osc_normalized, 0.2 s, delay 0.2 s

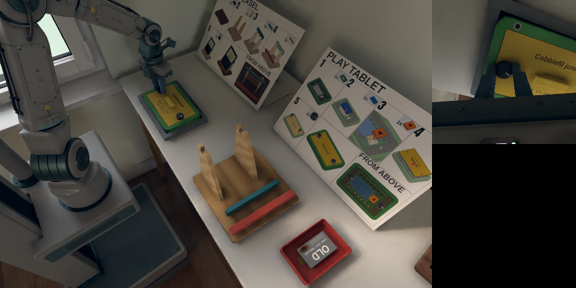R 438 174 806, -1 -1 -100, 33 -94 0, 24. Camera 173 -568 1473, 34 49 -80, 81 -58 -2

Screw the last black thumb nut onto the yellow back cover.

[0.000, 0.000, 0.000, 0.000, 0.000, 0.019, 0.29]
